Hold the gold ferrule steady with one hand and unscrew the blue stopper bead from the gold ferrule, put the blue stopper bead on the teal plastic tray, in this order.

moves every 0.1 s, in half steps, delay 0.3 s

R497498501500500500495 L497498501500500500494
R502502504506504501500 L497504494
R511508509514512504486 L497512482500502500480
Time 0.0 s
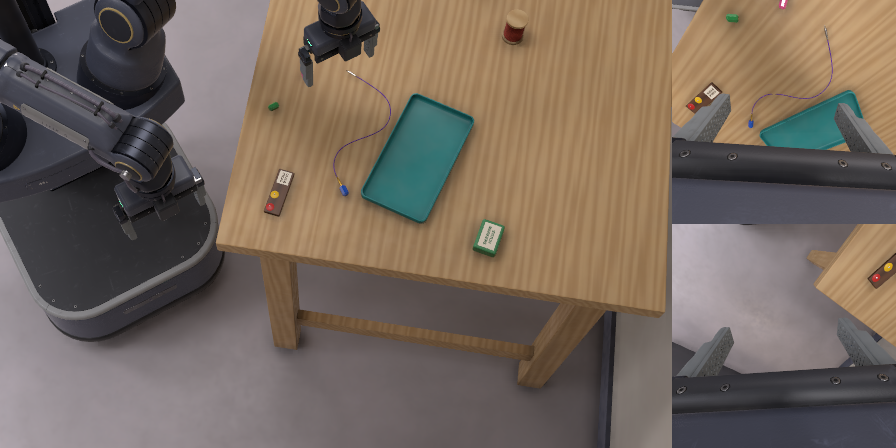C567 R443865406500600500587500550110e374788439 L512868478500600500587500550110e450782517

R523514516525520508500 L500526465500504500500
R535518523537530512475 L500538449500506500482
R543522525545536515500 L500546437500508500500
R546524529548538517489 L498548432498508499483
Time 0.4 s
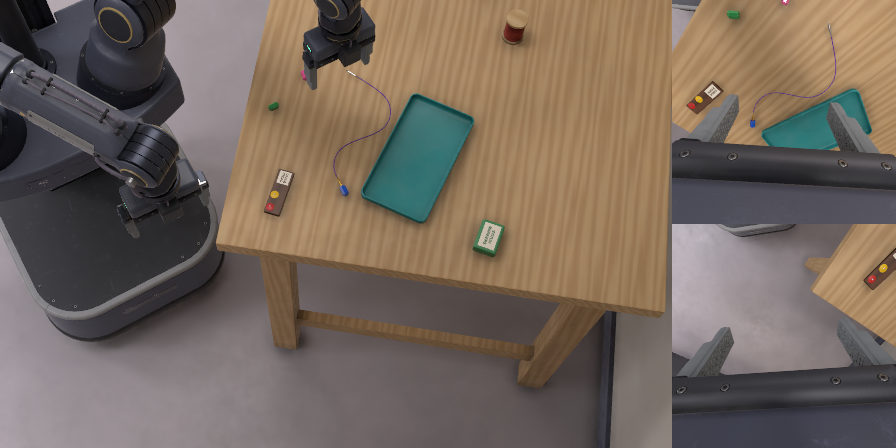C567 R445866407498600507590499544106e377789437 L512870475500600500587500549090e451783517

R546522529547538516500 L500548433498508499500
R547520530549540515490 L499550430501508498484
R551520527549540515500 L500552433501508498500
R550518525549540515490 L500552437498508499492
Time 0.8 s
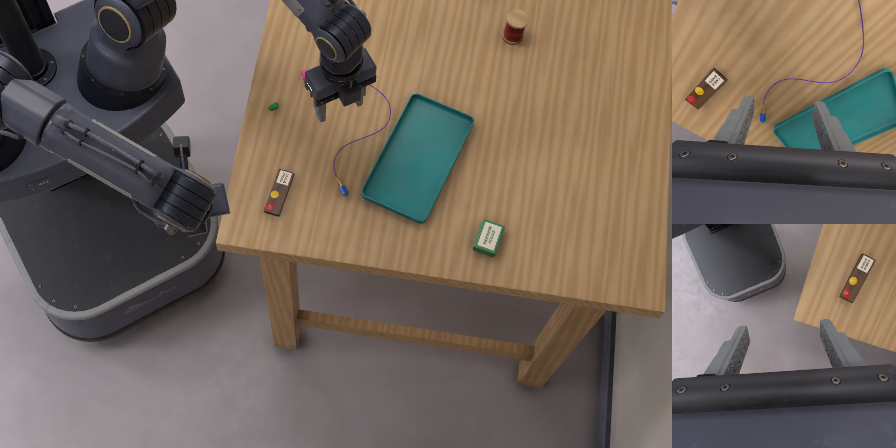C567 R455871413493591540598499519074e390802427 L513881462500600500590500544059e460785510

R549518526549540515500 L500554449498506499500
R547516523546536513496 L498556464
R540512519536530509500 L497550482500502500500
R530508513527522509500 L497540494
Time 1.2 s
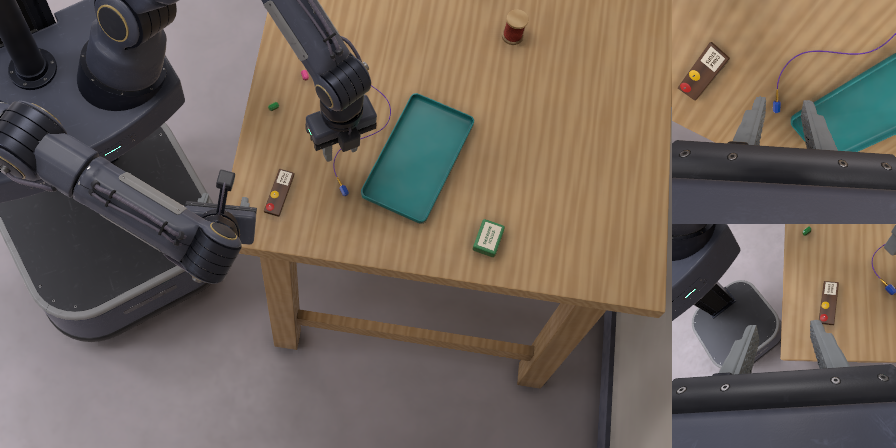C567 R467876418500570571599510490054e398819416 L513893447500600500592500538037e470791500

R516502509516514505500 L497522501
hold
hold
R497500501
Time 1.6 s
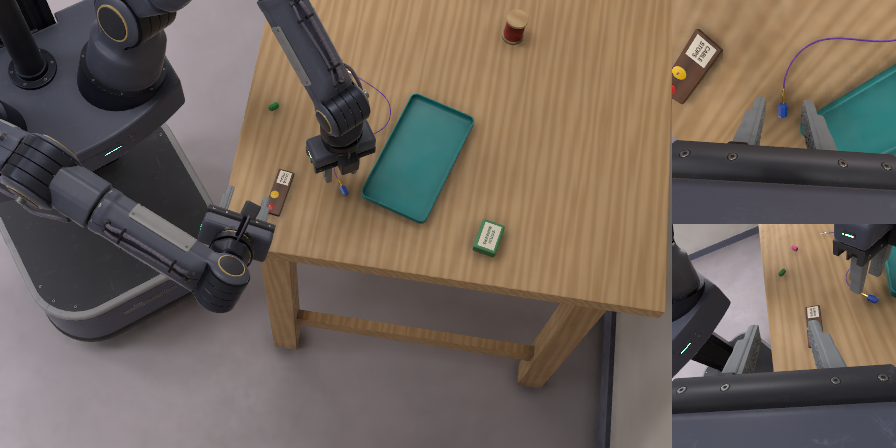C567 R475878422511551585594522475050e401831410 L513903444500600501593500537037e475796493

R497500501500500500500
hold
hold
L497496501
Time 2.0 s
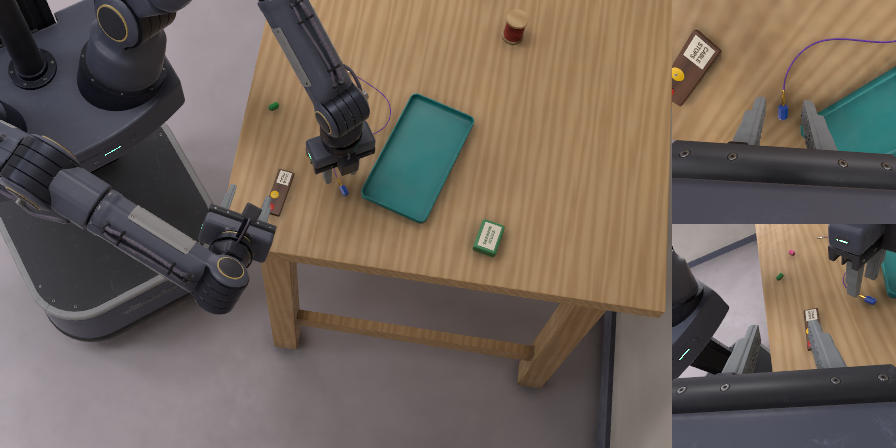C567 R475878422512550586594522474050e401831409 L513903444500600500593500537037e476796493

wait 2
L497498501500500500495
L496506500500496500500
L496514500498492499489
L497524501498490499500
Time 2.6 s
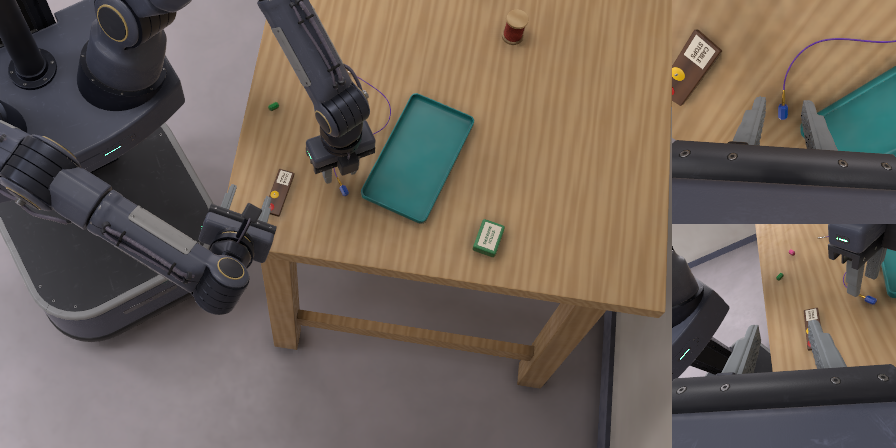C567 R475879422512550586594522474050e401831409 L513903444500600500593500537037e475796493

L497530501500492500494
L497528501
L497522501500498500500
L497512501
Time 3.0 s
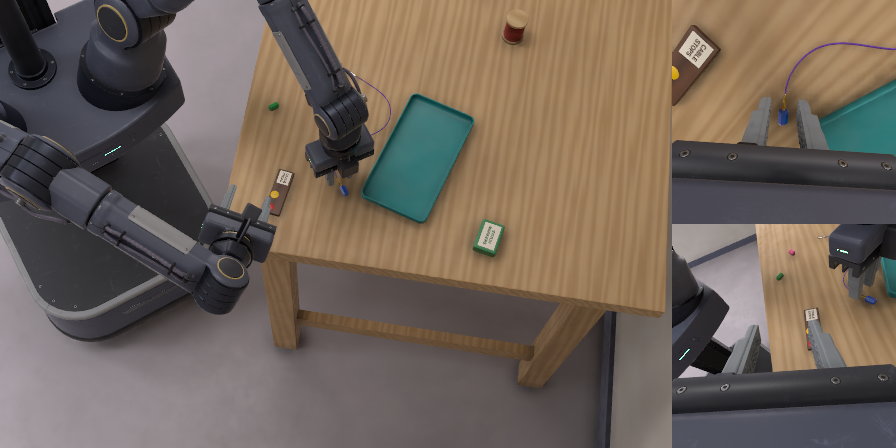C567 R475878422512550586594522474050e401831409 L513907444500600500591500542024e476797492

hold
hold
L499498502500500500476
hold
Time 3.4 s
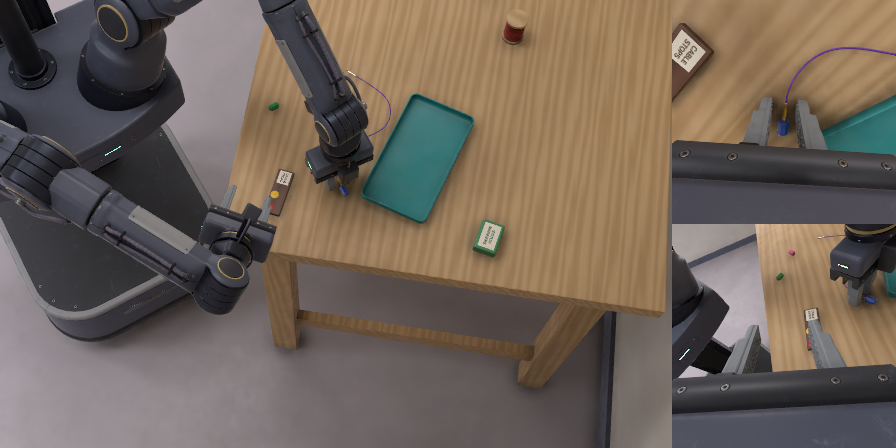C567 R475878422512550586594522474050e401831409 L513911444500600500590500544024e478799490

L497498501
hold
hold
hold
hold
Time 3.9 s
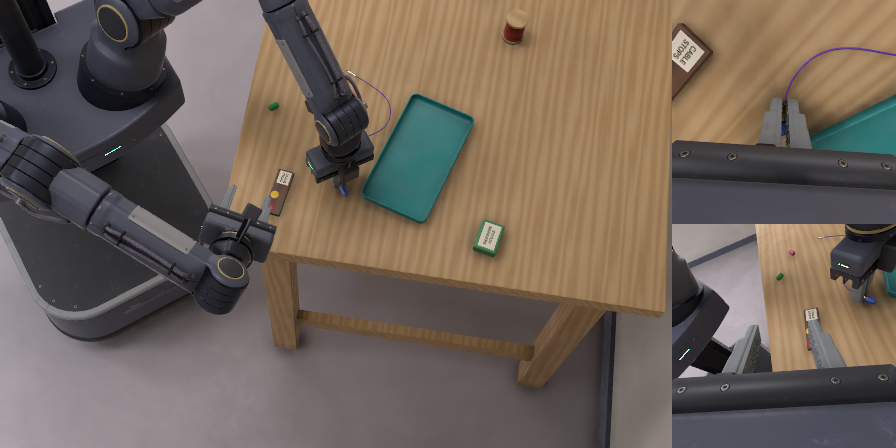C567 R475879422512550586594522474050e401831409 L513911444500600500590500544003e478799490

hold
R499502509502508513500 L497484501
R502506517503518530495 L494470503498502499500
R502510529507528548500 L474464508488512497500
R504512537508536562491 L452466514477524496500
R507514543510542571500 L437468521471534495500
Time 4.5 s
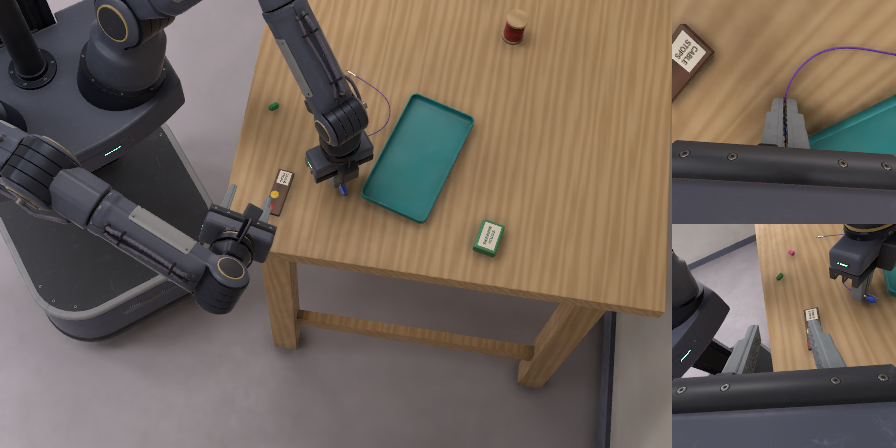C567 R475879422512550586592526472050e401831410 L513910444500600500590500544002e478798490

R507518543511546576496 L427470522466538494500
R506518545512546579500 L424472523464538495500
R507518543510546578497 L424472523465540496500
R507516543510544575500e517498535 L430474521468538495500
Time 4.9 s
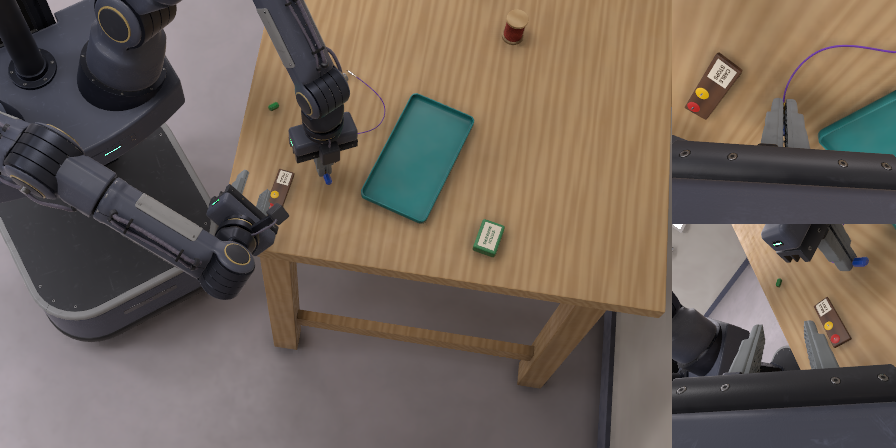C567 R477882430512550586563563454041e403829414 L504903446501599485596503528002e470791502

R506514538509540568500 L436476518470532496500
R504510528506530550500 L452482514478524499500
R503508518504520533500 L467486509485518498500
R501504510503510518500 L481492505492510498500
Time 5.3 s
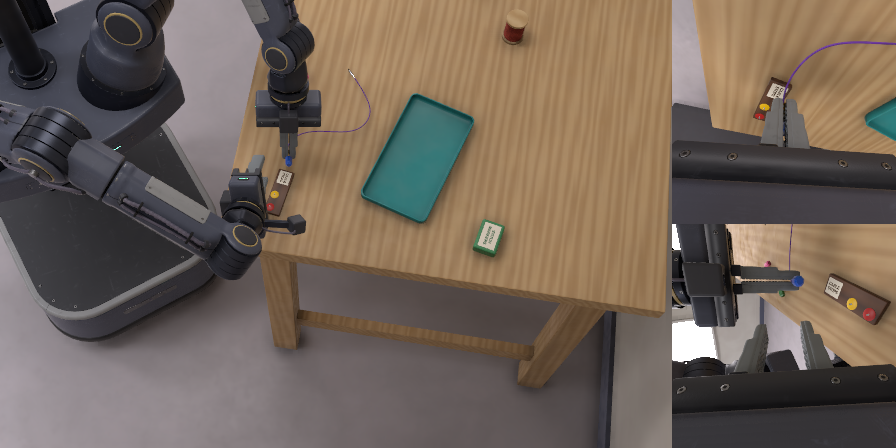C567 R479886439512550586501586449034e406828420 L489898451497592461600503499002e458785516

hold
hold
hold
hold
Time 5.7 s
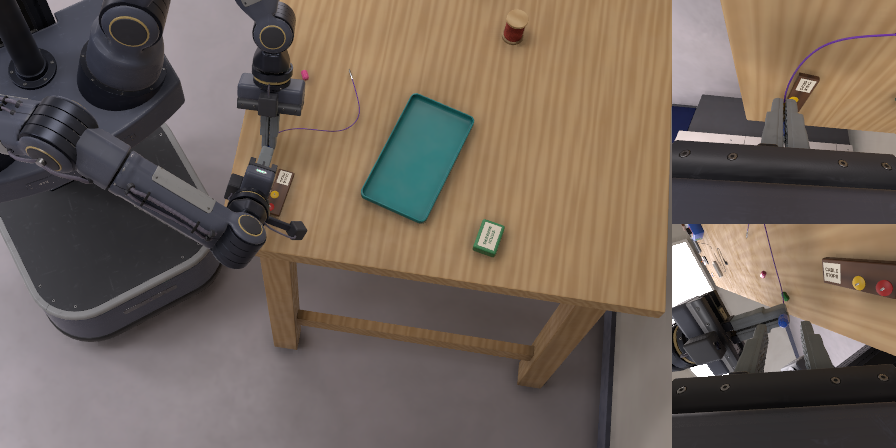C567 R480888444512550586469584455034e407828423 L481895453493587451599500486002e451783518

hold
R495496501
hold
hold
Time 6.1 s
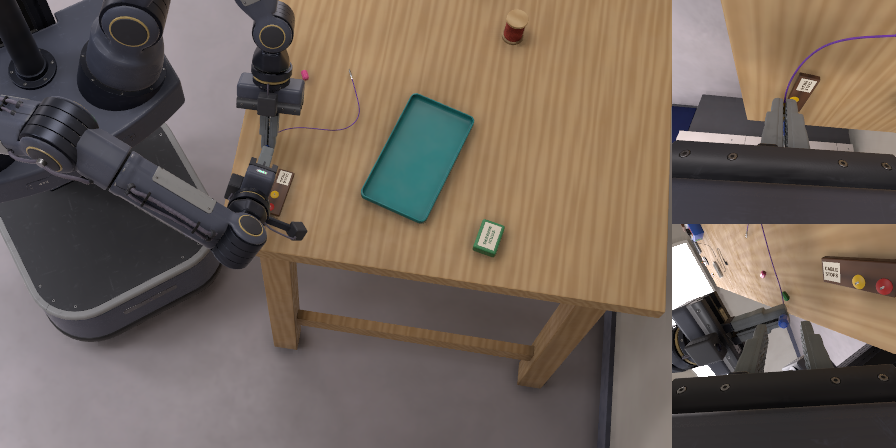C567 R480888443512550586469584455034e407828423 L481895453493587451599500486002e451783518

hold
R498506515500500500494
R500514528500500500490
R501516533
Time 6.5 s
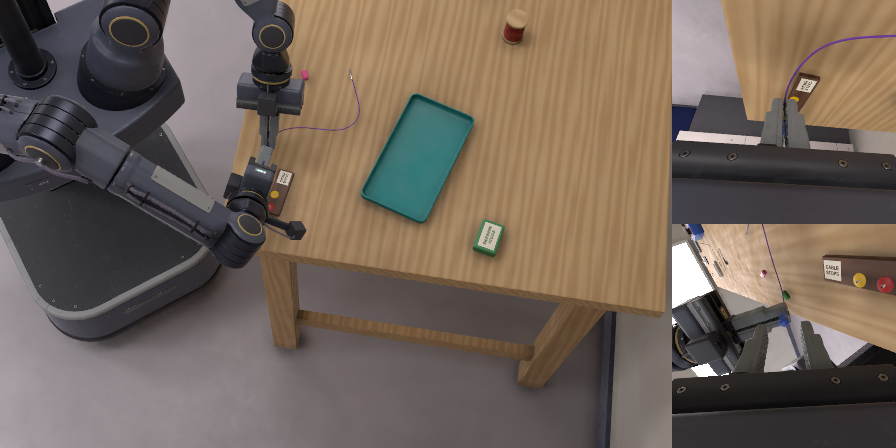C567 R480888444512550586469584455034e407827423 L481895453493587451599500486003e451783518

R502514532
R500508521
hold
hold
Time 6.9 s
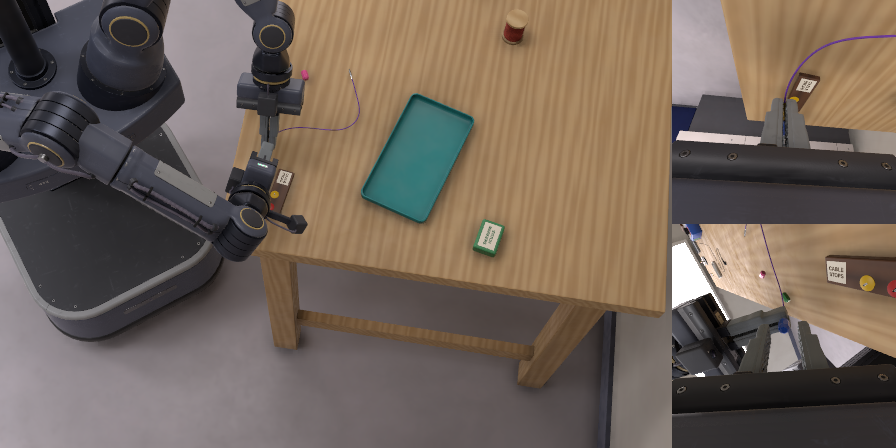C567 R480890448512550586469584455024e408827425 L481895453493587451599500486003e451783518

R498498499500500500476
hold
L497498501
hold
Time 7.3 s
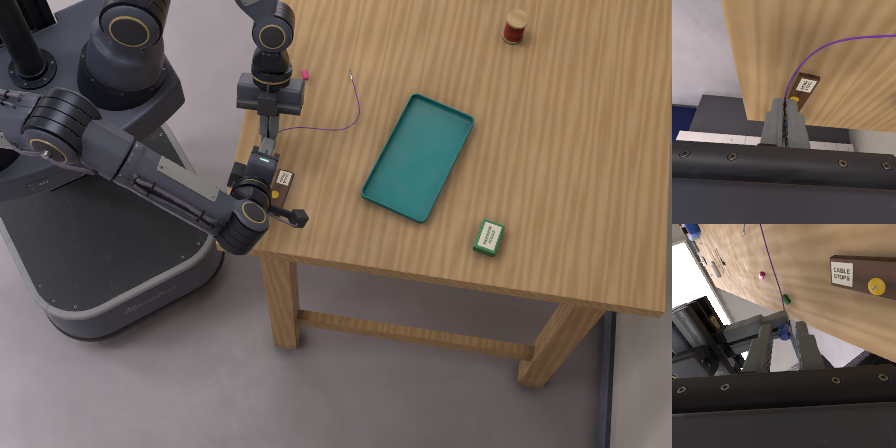C567 R481892451512550586469584455024e408827427 L481895453493587451599500486003e451783518

R497498501499498495500
R497498501496488479500
R497498501494476459500
R497498501492462435500
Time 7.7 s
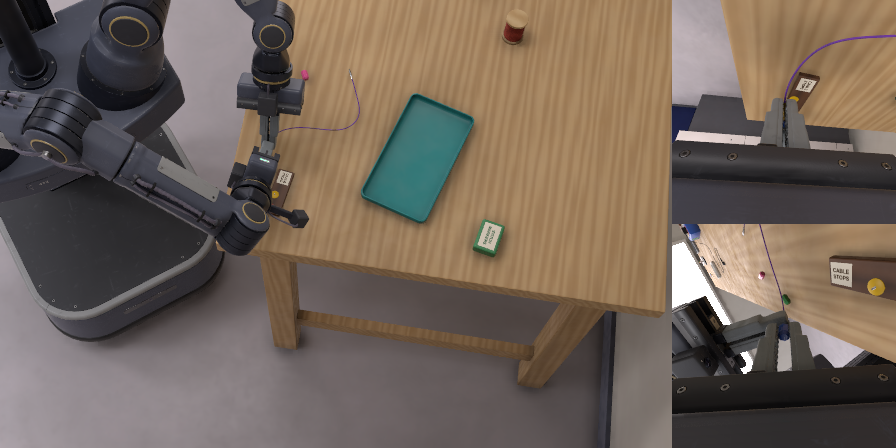C567 R481892450512550586469584455012e409827427 L481895453493587451599500486003e451783518

R497498501490452418500
R497498501489448408500
R499498502487446407500
R497498501488448410500e498502492
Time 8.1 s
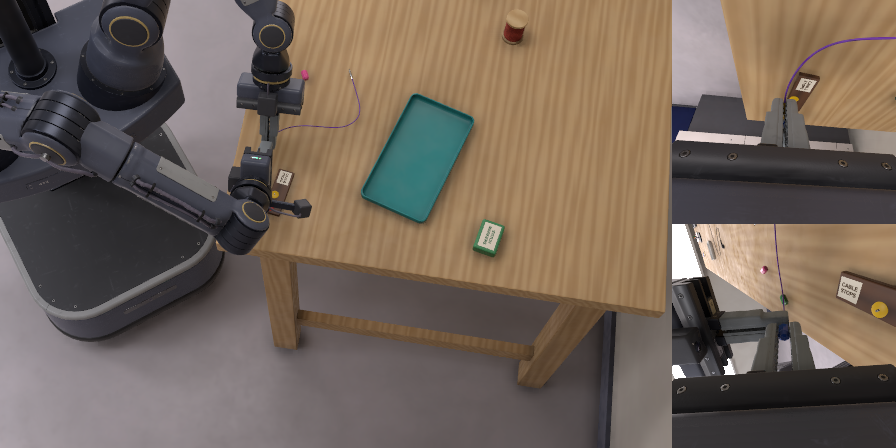C567 R481892450512550586502586449012e408827425 L481895453493587451599500486002e451783518

R497498501490448411500
R497498501490456422500
R499496502492464438500
R497496501495480465500
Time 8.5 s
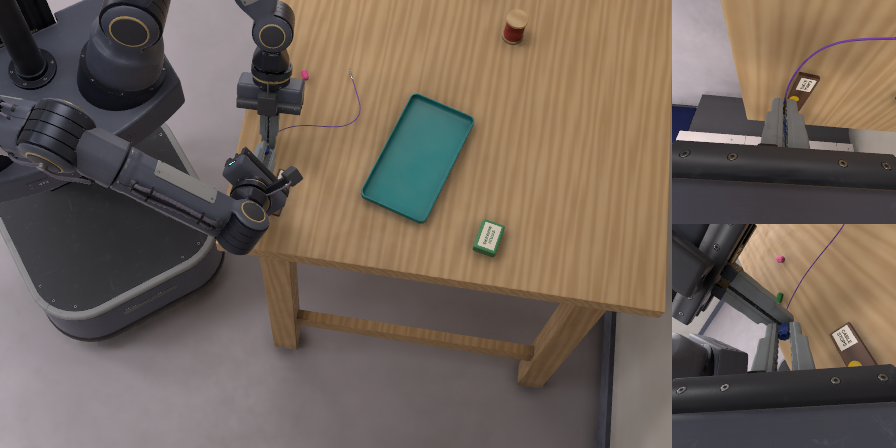C567 R481892450512550586572555457012e407827423 L481895453493587451599500486002e451783518

hold
R496498502501498498500
L497500501500500500500
hold
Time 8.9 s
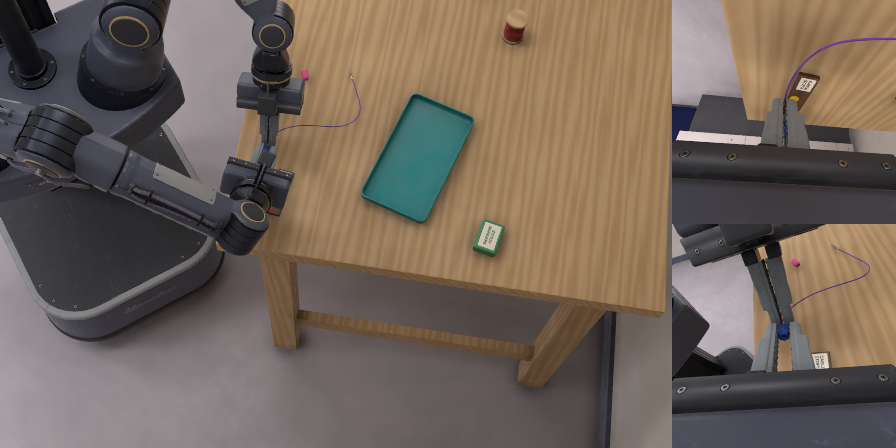C567 R481892450512550585596514478012e406827421 L481895453493587451599500486002e451783518

R497496501500496493500
R497496501495476458500
R497496501489454420500
R497496501487442402500
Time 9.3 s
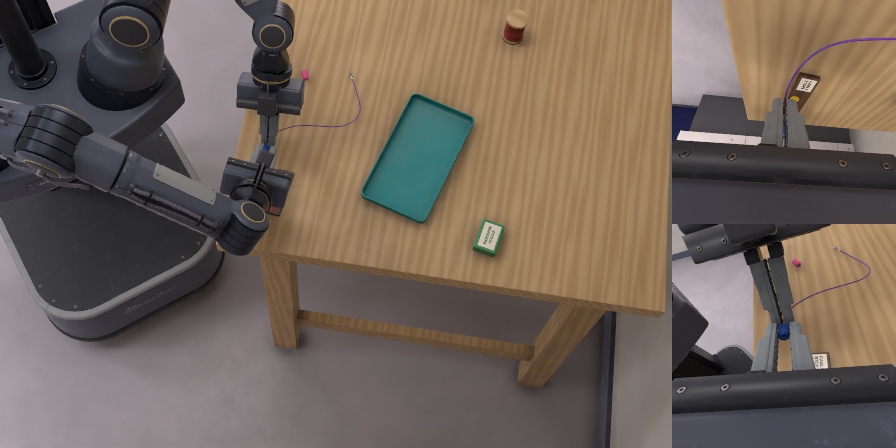C567 R481892450512550586597514479012e406828421 L481895454493587451599500486002e451783518

R497496501488440398500
R497498501488440398500
R497496501488440398500
R497496501486440397500
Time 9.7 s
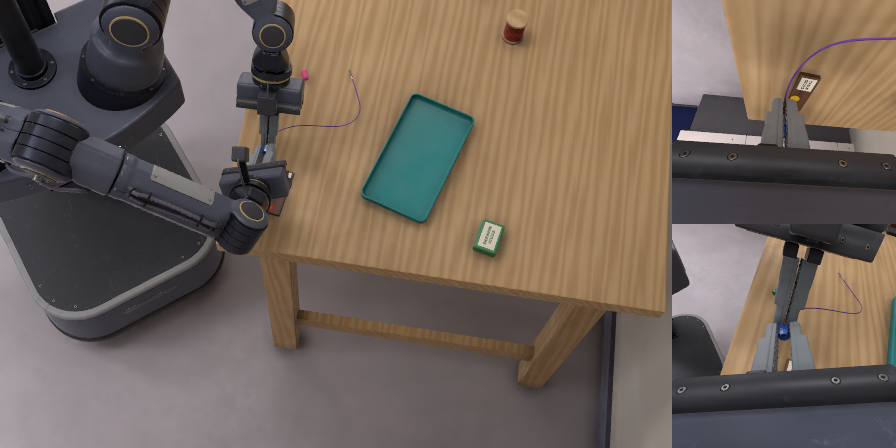C567 R481892450512551585593465508012e405828418 L481895453493587451599500486002e451783518

R496496500486440397500e495506485
R496496500486440397500
R496498500488440398500
R497498498488440398500
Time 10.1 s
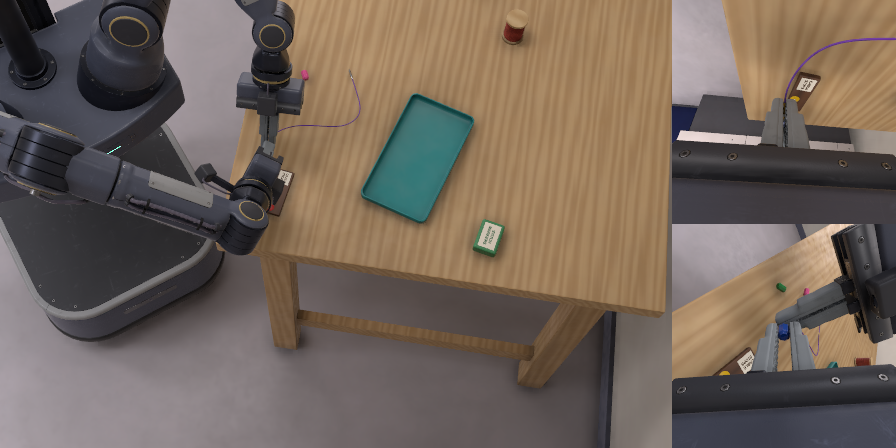C567 R481892450512551585533417545012e403830414 L481895453493587451599500486002e451783518

R497498498486438397500
R497496498486438397500
R497496498486440397500
R497498498487440395500
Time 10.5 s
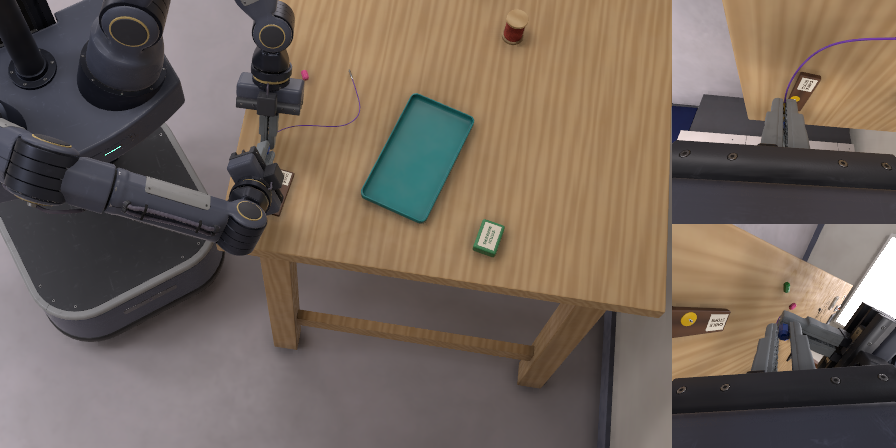C567 R481891450512550586449429549012e402831410 L481895453493587451599500486002e451783518

R497498498486440397500
R497498498485442399500 L499500502
R497498498487442400500
R497496498486440397500e497518485
